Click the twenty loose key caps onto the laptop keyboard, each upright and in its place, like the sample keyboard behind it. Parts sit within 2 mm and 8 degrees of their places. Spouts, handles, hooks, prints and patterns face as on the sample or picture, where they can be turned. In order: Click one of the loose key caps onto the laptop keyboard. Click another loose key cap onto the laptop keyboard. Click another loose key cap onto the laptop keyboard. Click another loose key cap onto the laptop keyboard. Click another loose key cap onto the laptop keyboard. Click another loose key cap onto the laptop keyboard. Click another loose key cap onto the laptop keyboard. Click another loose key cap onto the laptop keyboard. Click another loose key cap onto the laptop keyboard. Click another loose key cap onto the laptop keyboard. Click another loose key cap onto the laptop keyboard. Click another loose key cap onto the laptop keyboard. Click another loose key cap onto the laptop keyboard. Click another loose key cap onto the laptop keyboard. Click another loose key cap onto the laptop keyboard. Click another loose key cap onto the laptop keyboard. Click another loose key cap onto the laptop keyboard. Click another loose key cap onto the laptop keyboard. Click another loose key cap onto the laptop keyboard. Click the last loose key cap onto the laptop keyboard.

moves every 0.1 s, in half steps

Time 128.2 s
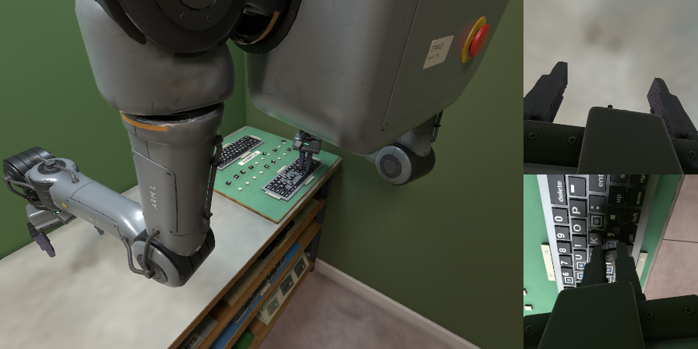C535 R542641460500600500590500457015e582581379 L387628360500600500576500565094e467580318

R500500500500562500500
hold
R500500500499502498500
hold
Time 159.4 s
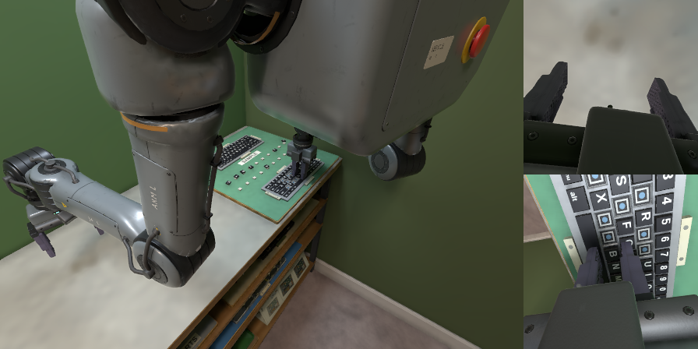C535 R536645452500600500420500559022e579581384 L387628360500600500576500565094e467580318

hold
hold
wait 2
R498496501
R495492503
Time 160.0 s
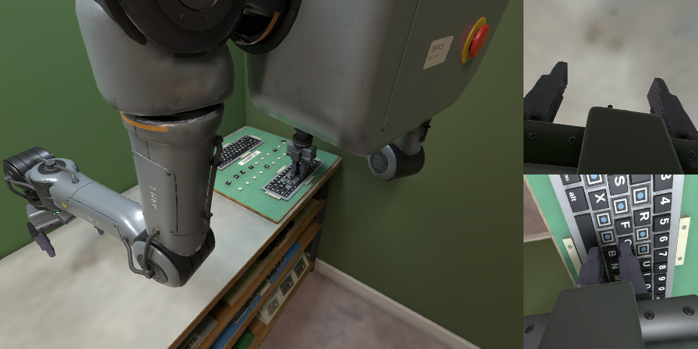C535 R536644453500600500420500559022e579581384 L387628360500600500576500565094e467580318

R487494509
R482500513
R487508511
R496516504
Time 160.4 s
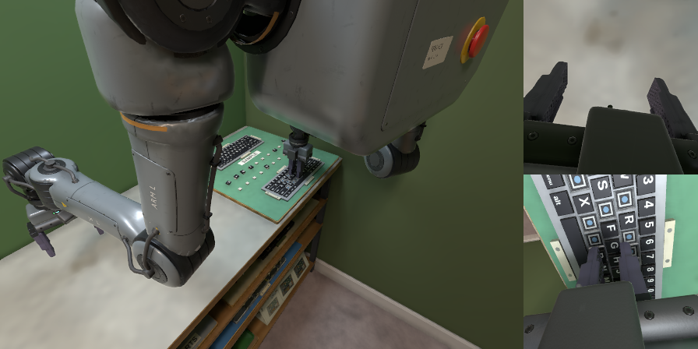C535 R533645455501600500419500559022e578582386 L387628360500600500576500565094e467580318

R500516500
R502520499
hold
R502522499
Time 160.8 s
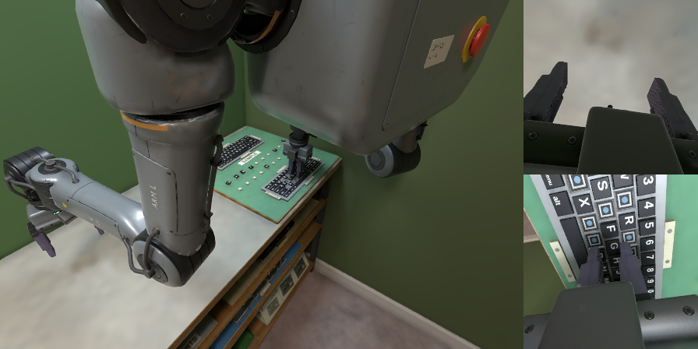C535 R533645455500600500419500559022e578581387 L388628360500600500576500565094e467580318

R502522499500500500500
hold
R500518500
R498500501
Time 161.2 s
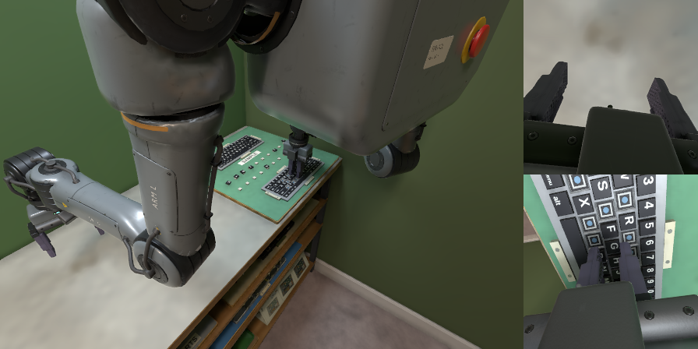C535 R533645455500600500419500559022e578582387 L388628360500600500576500565094e467580318

R493482499500498500500
R476476496500494500500
R453482490500490500500
R426488485500490500500
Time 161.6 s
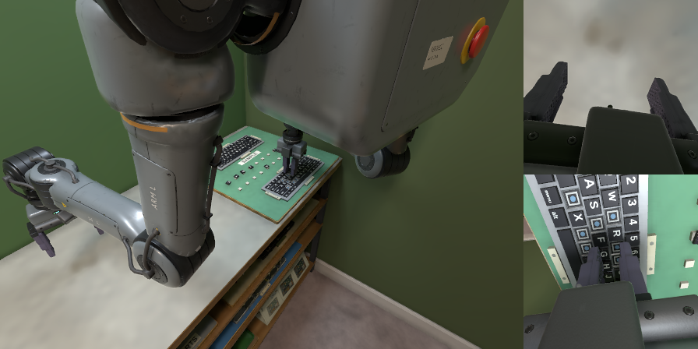C535 R525641453500600500416501555022e572582386 L387628360500600500576500565094e467580318

R407490483501490502500
R400494482500490500500
R400496482500490500500
R397496482500490500500
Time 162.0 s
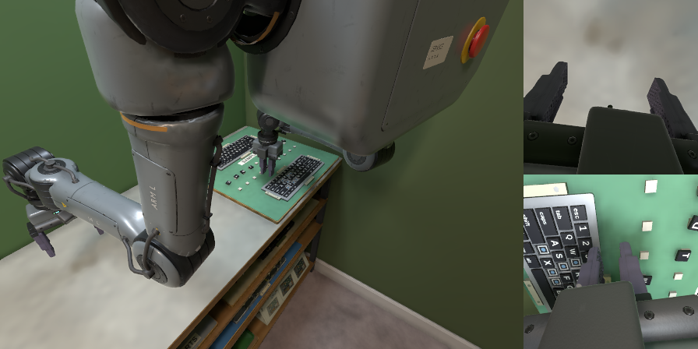C535 R503640449500600500412500548022e566581394 L387628360500600500576500565094e467580318

R399498481500490500500
R399500481501492502500
R402502482501492502500
R412504483500490500500
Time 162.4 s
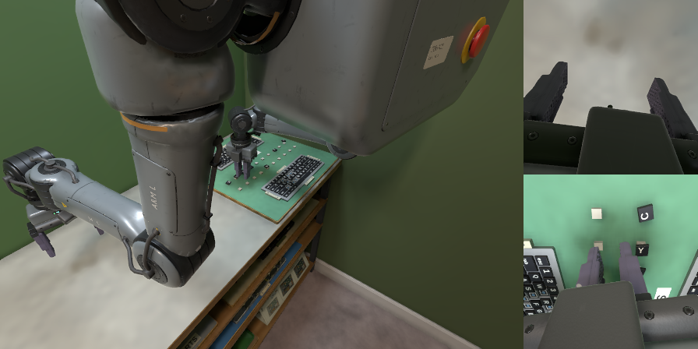C535 R481640445501600501409500542022e557579405 L387628360500600500576500565094e467580318

R424504486498490501500
R444504490499490503500
R463506494501490502500
hold
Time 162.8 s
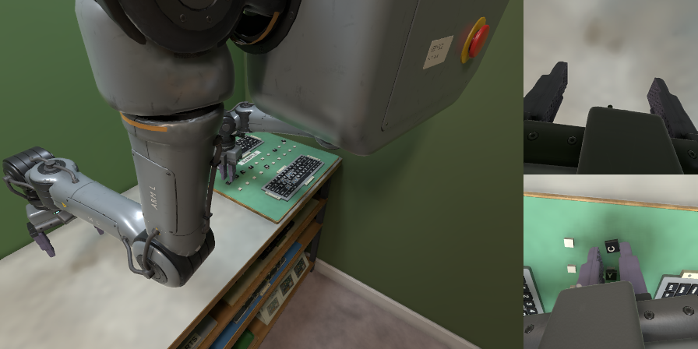C535 R471641443500600501406500535022e549575411 L387628360500600500576500565094e467580318

R496502500
hold
R500500500
R500502500
R500512500
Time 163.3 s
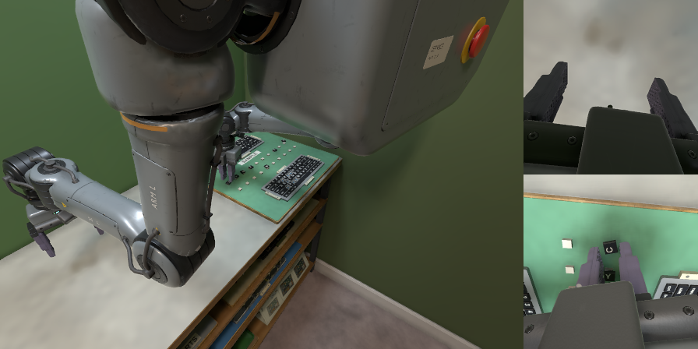C535 R470641443500600500407500535022e549575412 L387628360500600500576500565094e467580318

R502520499
R502518499
R500512500
R498506501
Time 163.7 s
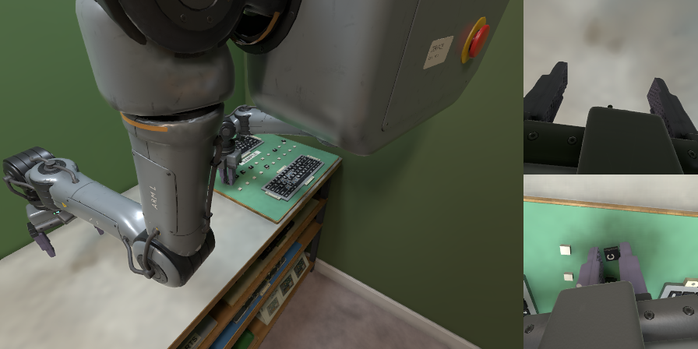C535 R471645443500600500407500535022e549574414 L387628360500600500576500565094e467580318

R498502501
hold
R500500500498500501486
hold
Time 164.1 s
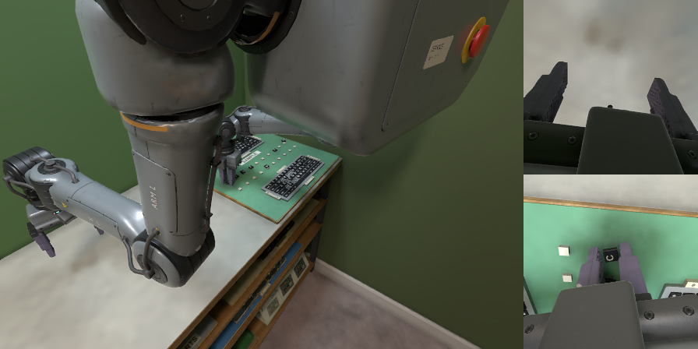C535 R470645443500600500407500536022e549574414 L387628360500600500576500565094e467580318

R500500500500500500500
hold
hold
hold
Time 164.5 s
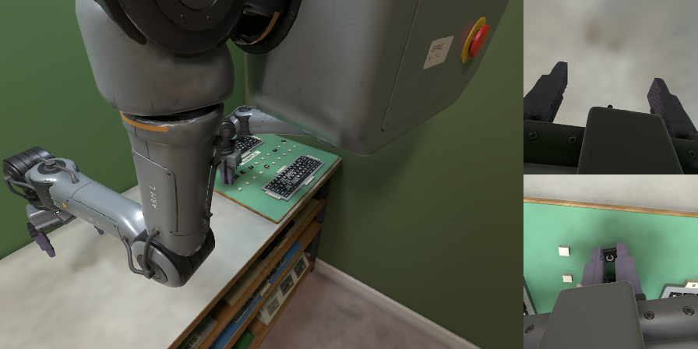C535 R470645443500600500407500536015e549574414 L387628360500600500576500565094e467580318

hold
hold
R502488499500504500500
R506476499500510500500
R524480499500522500500
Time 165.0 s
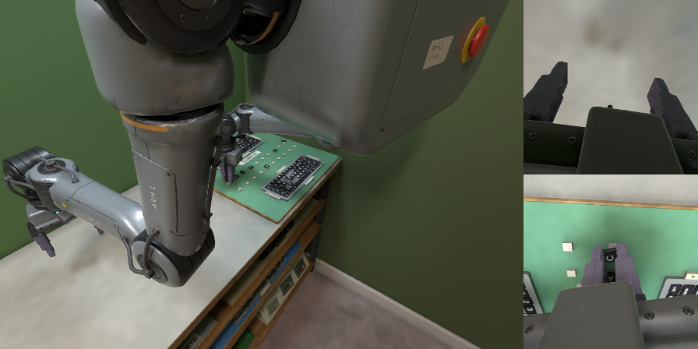C535 R471642443499600500409499541015e549575412 L387628360500600500576500565094e467580318

R547488501500532500500
R574492501500538500500
R590492502499540498500
R597494501499538498500
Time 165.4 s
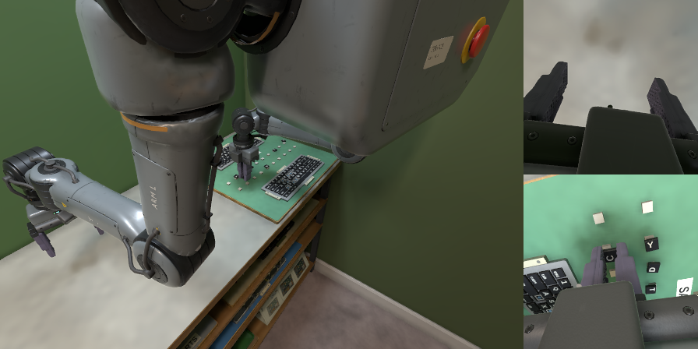C535 R488640443500600500424500565015e560580401 L387628360500600500576500565094e467580319

R595496502500538500500
R597500503502538499500
R597500503501538497500
R595502502499538498500
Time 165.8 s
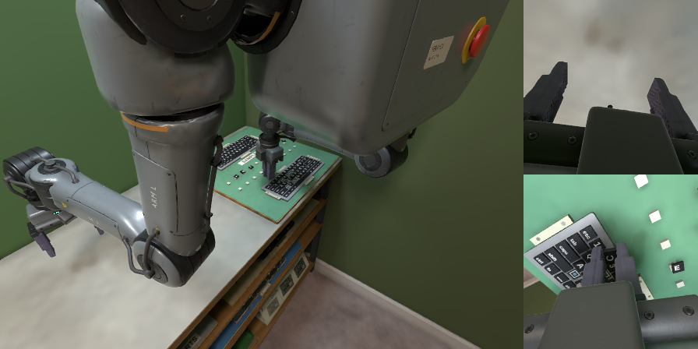C535 R510639444500600500446500584015e572582388 L387628360500600500576500565094e467580319

R592502501500538500500
R585504500500540500500
R572506502500540500500
R550508502500538500500
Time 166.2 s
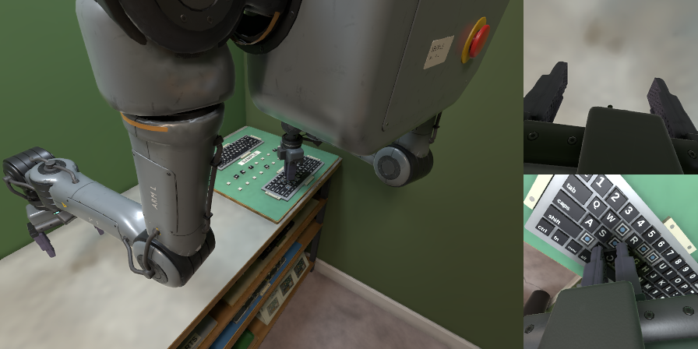C535 R527640444500600500474500596015e580581378 L387628360500600500576500565094e467580318

R532506502500542500500
R516504501499564498500
R506502499499588498500
R500500500502600499500
